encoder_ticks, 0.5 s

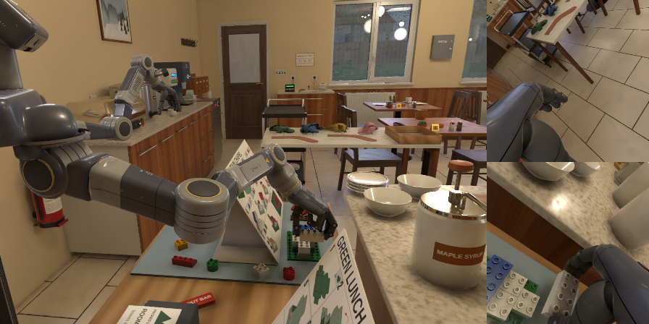R joints 49 78 -85 71 42 -78 71, 622 -384 108, 0 0 -100, 69 -72 0, 57, tips 15 10 125, 24 82 125, 6 82 125, -10 41 58, -21 40 52. L joints 28 87 2 51 4 -101 -7, 620 469 358, 0 0 -100, -94 -34 0, 96, tips 15 12 123, 21 -106 124, 4 -106 125, -13 -107 122, -28 -104 102. Torso joints 548. Base. Camera 15 -914 548, 56 77 -29, 80 -60 -3
2601,2940,1085,2860,2531,1160,2861,57,15,10,125,24,82,125,6,82,125,-10,41,58,-21,40,52,2369,3035,2069,2629,2090,898,1968,96,15,12,123,21,-106,124,4,-106,125,-13,-107,122,-28,-104,102,548,0,0,2048

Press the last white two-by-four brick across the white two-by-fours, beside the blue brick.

2491,2937,1098,2797,2519,1150,2879,43,18,44,117,23,64,123,6,65,121,-11,42,56,-22,42,51,2369,3034,2069,2631,2091,897,1967,96,15,12,123,21,-106,124,4,-106,125,-13,-107,122,-28,-104,102,547,0,0,2048
